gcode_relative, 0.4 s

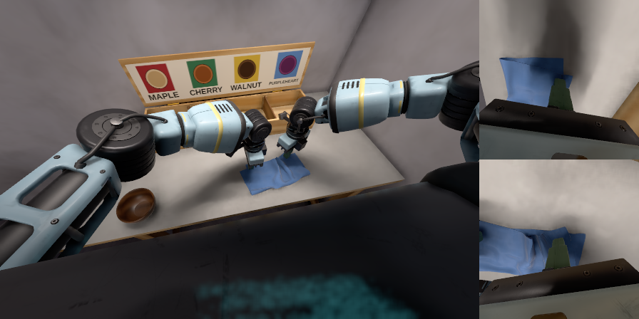R 482 -277 32, -1 -1 -100, 43 -90 0, 0. L 463 -123 26, -1 1 -100, 100 -1 -1, 0. Base. Head -12 55. Camera 147 -15 550, 56 -11 -82, -20 -98 0

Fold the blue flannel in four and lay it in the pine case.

T1 G91 G1 X-0.2 Y-0.3 Z-17.5 A0.0 B0.0 C0.2 S0.3
T2 G91 G1 X-0.2 Y-1.2 Z-11.9
